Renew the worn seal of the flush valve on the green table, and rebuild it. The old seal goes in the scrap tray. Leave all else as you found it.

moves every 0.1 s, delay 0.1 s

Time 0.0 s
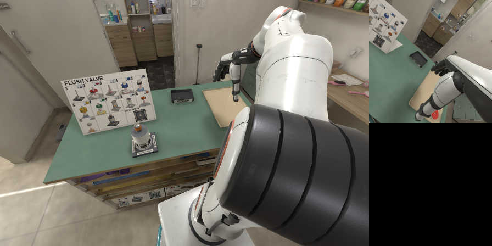C548 R546594388500600499464501593136t521485675i530648677m506649678r482650673l460647646e520532265

hold
Ri499500500m500497500
Ri497500500m500473498r500485502l500497502
Ri494500500m501437479r501441491l502469509
Ri493500499m502423446r502416458l509424494
Rm503444439r503429424l511413454
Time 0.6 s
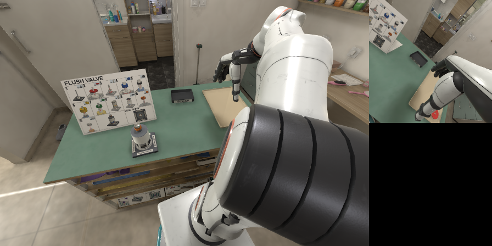C548 R546594388500600499464501593127t521485675i527648677m506618674r482627674l461639650e520532265

Rm502477456r501467433l506445432
Rm501495483r501494465l502484451
R500500500m500498491r501500492l499502479
Ri499501500m500500493r501500498l501501494
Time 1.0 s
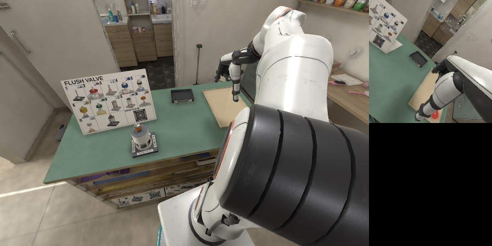C548 R546593388500600500464501593097t521484675i522643678m509562612r485557596l469554591e520532265

R494500498500496500500t500506501i499496500m500500495l501501495
R485502494500491500500t500511501i500490500
R473504490500487500500t500514501i500488500
R462505487500486500500t500513500i500489500
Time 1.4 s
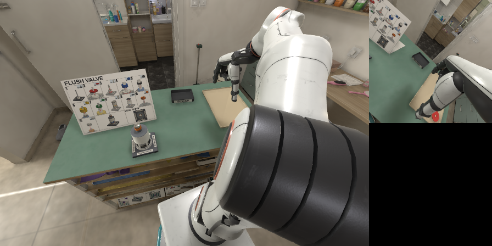C548 R543594387500600500458501591088t521490676i521638678m509562606r486557594l470555585e520532264

R455506485500487501500t500512500i500488500
R452507483500487501500t500513500i500488500
R452507483500487501500t500513500i500489500
R450507483500486501500t500512500i500488500
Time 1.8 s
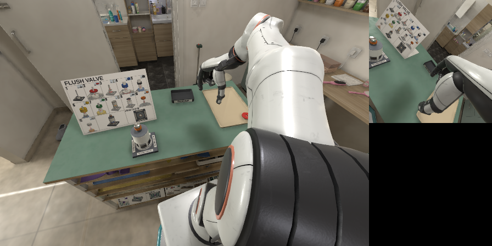C548 R525597380501600500440500580064t522507677i521622678m509562606r486557594l470555584e520533258

R450507483500486501500t500511500i500488500
R450507483499487502500t500510500i500488500
R451507483499487502500t500510500i500495500
R451507484500486502500t500509500i500495500
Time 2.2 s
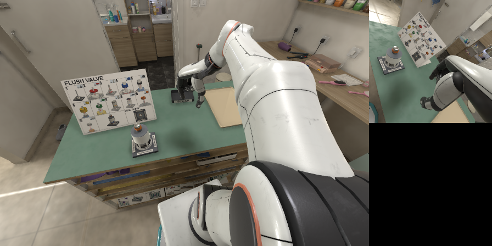C548 R503600373501600500425501566042t522521677i521608678m509562606r486557594l470555584e523534252

R450507483500486502500t500504500i500492499m500500499r500501499
R451507483500487502500t501519497i502475495m500500496r500501496l500501497
R452507484500487502500t500502500i500499500m500500501r500500499l501500500
R451507484500487502500t501513498i501491499m500500499r500500499l501500499
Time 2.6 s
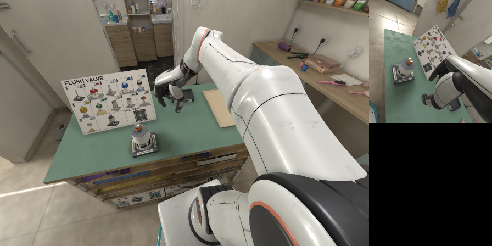C548 R481603366501600500413501549026t522532676i522596677m509562604r486557593l470556584e528534252

R450507483500487502500t499492501i498513502m500500503r500500502l500500502
R451506483500486502500i499507501l500500501
R456506485500486503500
R464505488500487503500
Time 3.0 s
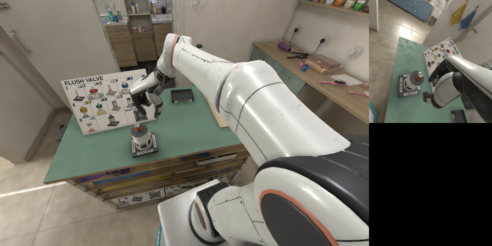C548 R460607359501600500405501530025t521534676i522599678m509561605r486557593l470556584e531533258

R475503492499487502500
R484502495499487502500
R492501498500490502500
hold
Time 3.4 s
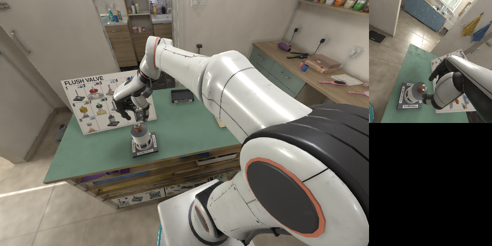C548 R447609354500600500400500510029t521531676i522602678m509562606r486557594l470556584e529531265

hold
R501500500
hold
hold
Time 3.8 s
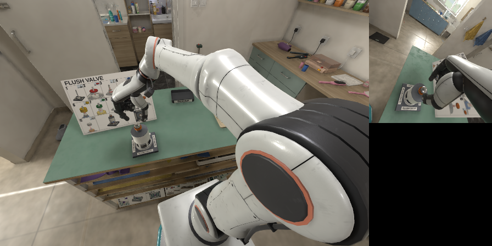C548 R446609354499600500400499506029t521531676i522602678m509562606r486557594l470556584e528531266

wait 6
R502499499
hold
R501499500
hold
